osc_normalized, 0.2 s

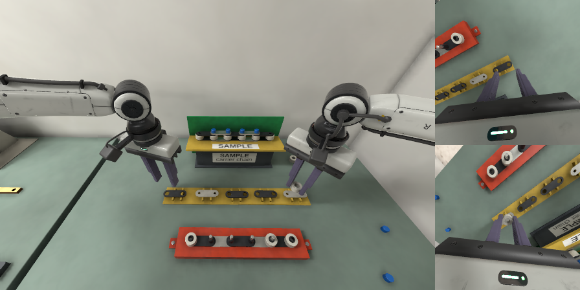R 436 -190 87, 1 -1 -100, 64 77 0, 27. L 421 193 84, 3 -2 -100, 21 98 -1, 48. Base. Camera 153 9 485, 73 8 -68, 11 -99 0

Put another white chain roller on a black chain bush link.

[-0.274, 0.254, -0.001, 0.000, 0.000, 0.000, 0.77, 0.326, 0.181, -0.002, -0.005, -0.024, 0.120, 0.25, 0.000, 0.000, 0.000]
